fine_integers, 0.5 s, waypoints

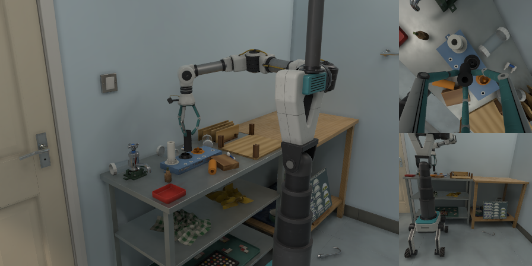R 590 41 981, -1 0 -100, 43 -90 -1, 33, tips 0 -24 198, 19 11 199, -20 11 198. Base. Camera -604 1181 1506, 66 -68 -30, -72 -69 -1
58986,4081,98141,-30620,-6840,89,3278,0,-2369,19825,1898,1104,19869,-1980,1115,19822,0,0,0

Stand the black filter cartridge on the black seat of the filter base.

61835,3227,97596,-30187,-8664,-72,1829,0,-1399,19534,364,202,19341,-507,296,19322,4,1,-1
